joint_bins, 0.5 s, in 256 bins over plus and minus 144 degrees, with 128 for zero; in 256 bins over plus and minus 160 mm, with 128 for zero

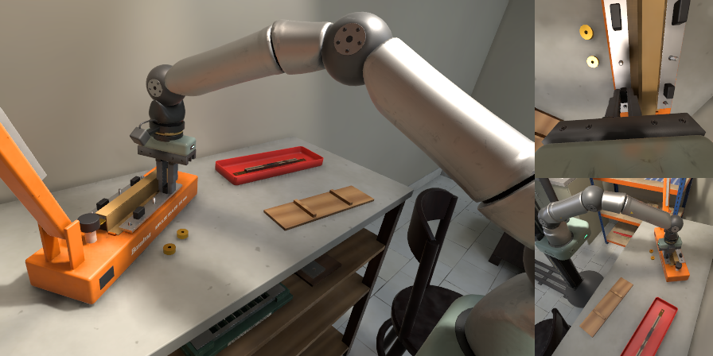R joints -1 58 23 61 -21 65 -99, 699 145 84, 0 0 -100, 85 52 0, 11. Torso joints 546. Base. Camera 107 484 465, 59 -67 -45, -70 -71 13

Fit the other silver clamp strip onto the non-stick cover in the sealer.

128 128 128 128 128 128 128 0 128 128 128 128
